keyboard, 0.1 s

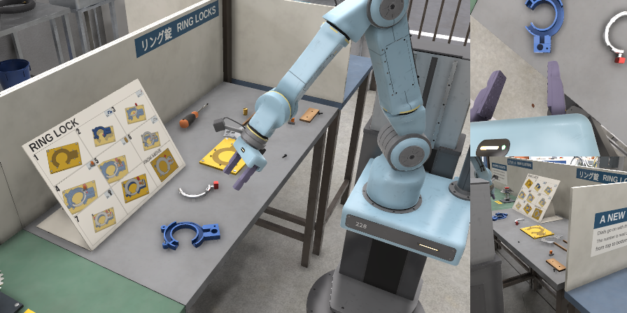R -15 662 934, -58 78 -22, -35 1 94, 59. Camera 1679, 0 55 83, 100 0 0

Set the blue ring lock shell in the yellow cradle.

> a3 f7 s1 e2 j1
